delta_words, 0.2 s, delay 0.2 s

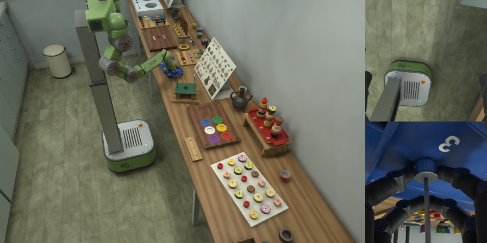R -65 1257 1835, 25 82 51, -88 -2 47, 18, tips 19 -17 147, 18 17 146, -18 6 142, -18 -6 142. L -631 1133 2401, 0 100 0, 92 0 38, 126, tips 18 74 147, 18 -74 147, -18 -74 147, -18 74 147. Base. Camera 2141, 0 71 70, 100 0 0

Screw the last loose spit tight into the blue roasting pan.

R right 5 up 1 near 7 cw 41 close 15t500511496i500484494m500496498r500504498 L right 0 B500500500
